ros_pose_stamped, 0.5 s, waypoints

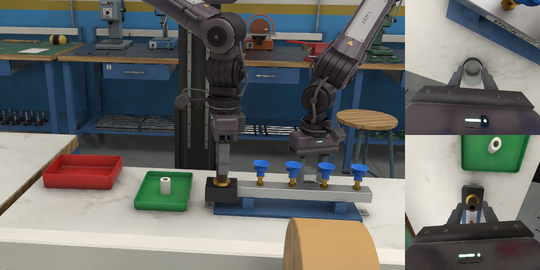R 439 94 106, 0 0 -100, -99 -13 0, 46. L 324 312 26, -1 0 -100, 32 -95 0, 44. Base. Camera 1301 107 475, -94 -6 -33, -7 100 1
right_pose: {position: {x: 0.4391, y: 0.0942, z: 0.1058}, orientation: {x: -0.753, y: 0.658, z: 0.000, w: 0.000}}
right_gripper: {position: 0.0461}
left_pose: {position: {x: 0.3239, y: 0.3117, z: 0.0263}, orientation: {x: -0.987, y: -0.162, z: 0.003, w: 0.001}}
left_gripper: {position: 0.0441}
base: {forward: 0.0000, left: 0.0000, turn_left: 0.000}

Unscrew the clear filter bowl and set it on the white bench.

right_pose: {position: {x: 0.4393, y: 0.0947, z: 0.0884}, orientation: {x: -0.753, y: 0.658, z: 0.000, w: 0.001}}
left_pose: {position: {x: 0.3241, y: 0.3119, z: 0.0260}, orientation: {x: -0.987, y: -0.162, z: 0.002, w: -0.001}}
left_gripper: {position: 0.0344}
